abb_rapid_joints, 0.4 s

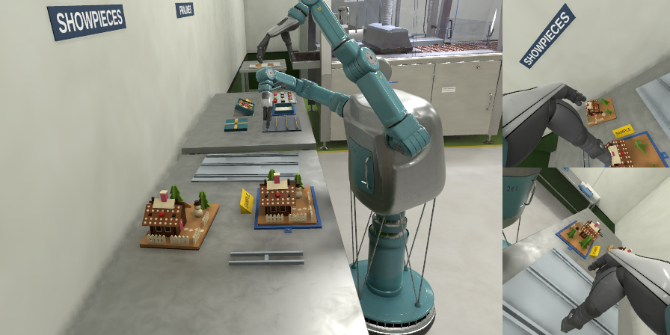R joints 122 76 -85 103 124 -83 -38, 452 -322 199, 0 0 -100, 33 95 0, 72, tips 15 -12 123, 15 105 124, 6 44 74. L joints 159 -20 -47 6 54 -109 26, 496 9 525, 6 0 -100, -100 0 -6, 96, tips 15 12 123, 21 -106 124, 4 -106 125. Torso joints 204. Base. Camera 870 1357 711, -17 -90 -39, -98 21 -6
T_ROB_R: MoveAbsJ [122.1,75.7,-85.1,102.9,124.0,-83.2,-38.4], vmax, fine, tool0;
T_ROB_R: g_MoveTo 71.7;
T_ROB_R: Set_thumb [14.8,-12.2,122.7];
T_ROB_R: Set_index [15.1,105.2,123.8];
T_ROB_R: Set_middle [6.3,43.8,74.0];
T_ROB_L: MoveAbsJ [159.5,-19.7,-46.7,6.2,53.7,-108.9,25.5], vmax, fine, tool0;
T_ROB_L: g_MoveTo 96.0;
T_ROB_L: Set_thumb [15.2,12.0,123.1];
T_ROB_L: Set_index [21.2,-105.7,124.2];
T_ROB_L: Set_middle [4.1,-106.2,125.3];
Set_torso [203.6];
Set_base [0.0,0.0,0.0];

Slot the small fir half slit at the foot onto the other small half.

Stop;
